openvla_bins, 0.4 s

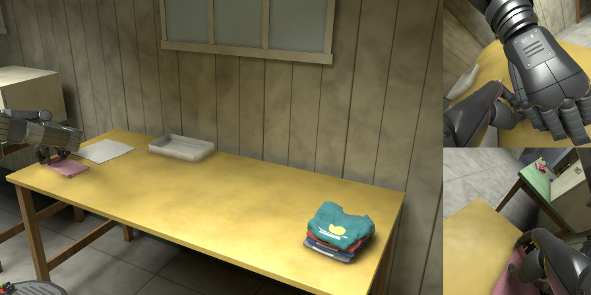R -881 76 2103, 13 90 42, -83 -13 54, 40, tips 15 26 123, 21 79 125, 3 83 125, -13 79 122, -27 81 109. L -820 46 2162, 7 96 27, -87 -7 48, 2, tips 17 -35 125, 22 -52 126, 9 -52 125, -12 -47 122, -28 -49 109. Base. Camera 905, -2 -92 -39

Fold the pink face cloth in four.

125 121 127 128 128 128 127 127 111 130 129 133 129 128 126 129 128 128 128 128 128 128 128 120 125 128 128 128 0 128 128 128 128 128 128 128 128 128 128 128 128 128 128 128 128 128 128
